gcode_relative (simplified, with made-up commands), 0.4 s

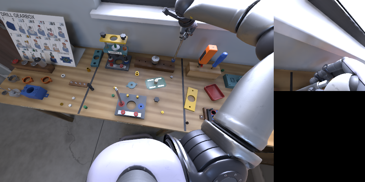R 589 -296 245, 0 0 -100, 51 -86 0, 4, tips 13 32 104, 20 48 105, 5 49 105, -8 34 50. Base. Head -6 63. Camera 114 -8 616, 45 -4 -89, -10 -99 0

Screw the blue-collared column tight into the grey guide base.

G91 G1 X0.0 Y0.0 Z0.0 A0.0 B0.0 C0.0 S0.0
M100 (thumb) 1.0 1.0 0.0
M100 (index) 0.0 -1.0 0.0
M100 (middle) 0.3 -1.0 0.0
M100 (ring) 0.0 1.0 -1.5
